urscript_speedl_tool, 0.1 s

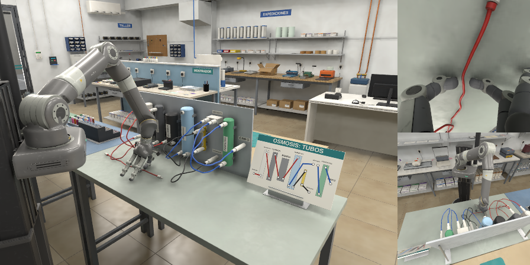R -319 665 1361, -19 98 5, -48 -5 -88, 21, tips 0 -23 157, 30 125 157, 0 21 160, -30 125 157. Base. Camera 670, 0 31 95, 100 1 0

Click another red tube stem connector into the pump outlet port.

speedl(in_tool([0.000, 0.000, 0.000, 0.00, 0.00, 0.00]), a=5)
rq_move(233)
set_thumb([0.000, 0.000, 0.000])
set_index([0.000, 0.000, 0.000])
set_middle([0.000, 0.000, 0.000])
set_ring([0.000, 0.000, 0.000])
set_base([0.000, 0.000, 0.00])
